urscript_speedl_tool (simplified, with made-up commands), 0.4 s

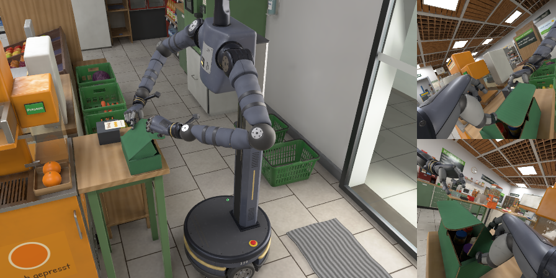R -358 903 1519, 12 76 -64, -37 -57 -73, 35, tips 15 14 124, 15 84 125, 6 44 74, -10 40 66, -21 40 59. L -245 808 1345, -50 72 49, 70 66 -26, 33, tips 15 -14 125, 15 -80 125, 6 -43 74, -10 -40 66, -21 -39 60. Base. Camera 1017, 0 54 84, 100 1 0

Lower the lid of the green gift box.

right: speedl(in_tool([0.000, 0.000, 0.000, 0.00, 0.00, 0.00]), a=5)
right: rq_move(175)
right: set_thumb([0.000, 0.000, 0.000])
right: set_index([0.000, -0.007, 0.001])
right: set_middle([0.000, 0.000, 0.000])
right: set_ring([0.000, 0.000, 0.000])
right: set_little([0.000, 0.000, 0.000])
left: speedl(in_tool([0.163, -0.078, 0.137, 0.00, -0.11, 0.02]), a=5)
left: rq_move(167)
left: set_thumb([0.000, 0.000, 0.000])
left: set_index([0.000, 0.000, 0.000])
left: set_middle([0.000, 0.000, 0.000])
left: set_ring([0.000, 0.000, 0.000])
left: set_little([0.000, 0.000, 0.000])
set_base([0.000, 0.000, 0.000])
